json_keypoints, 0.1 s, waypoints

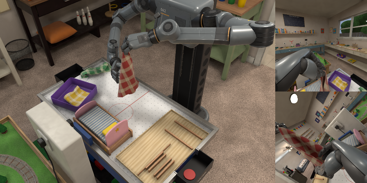R 458 -35 211, -12 99 1, 99 12 -1, 31, tips 17 23 123, 26 70 125, 6 70 125, -15 70 121. L 504 22 432, 9 -68 -73, -93 20 -30, 0, tips 15 -38 124, 24 -49 125, 6 -49 125, -13 -48 121. Base. Camera 1137 750 1070, -50 -52 -69, -70 72 -4
{"right": {"points": [472.5, -154.2, 209.9, 432.4, -38.3, 211.6, 482.8, -31.9, 210.9], "thumb": [17.1, 23.1, 123.3], "index": [25.6, 70.3, 124.7], "middle": [5.6, 70.4, 124.6], "ring": [-14.7, 70.4, 120.7]}, "left": {"points": [493.3, 103.5, 519.4, 494.4, 24.4, 428.6, 513.0, 20.3, 434.6], "thumb": [14.9, -38.4, 124.2], "index": [23.6, -49.1, 124.5], "middle": [5.6, -49.3, 125.4], "ring": [-12.6, -47.7, 121.1]}, "base": [0.0, 0.0, 0.000]}

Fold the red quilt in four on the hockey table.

{"right": {"points": [470.2, -141.9, 210.3, 431.3, -25.5, 211.9, 481.9, -19.8, 211.2], "thumb": [17.3, 22.5, 123.7], "index": [26.1, 70.7, 124.6], "middle": [5.6, 71.0, 124.3], "ring": [-15.1, 70.4, 120.7]}, "left": {"thumb": [20.1, -65.3, 113.0], "index": [22.7, -34.0, 117.7], "middle": [5.6, -40.6, 120.9], "ring": [-13.0, -48.3, 120.9]}, "base": [0.6, 0.0, 0.000]}
